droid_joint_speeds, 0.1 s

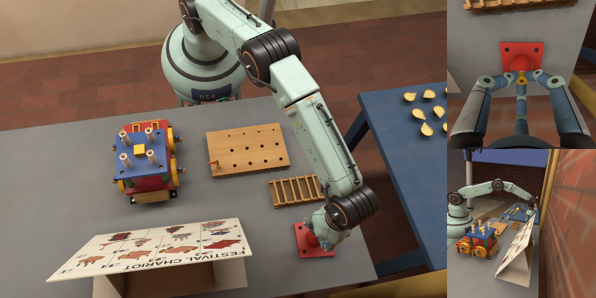R joints -19 55 50 -3 67 -36, 617 218 85, -1 0 -100, 56 83 0, 12, tips 0 -14 146, 12 8 146, -11 6 146. Torso joints 261. Base. Camera 777 -63 968, -45 6 -89, 15 99 -1

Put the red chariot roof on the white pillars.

[0.01, -0.16, 0.03, 0.00, 0.13, -0.01, 1.00, 0.000, 0.000, 0.000, 0.000, 0.000, 0.000, 0.000, 0.000, 0.000, 0.000, 0.000, 0.000, 0.00]
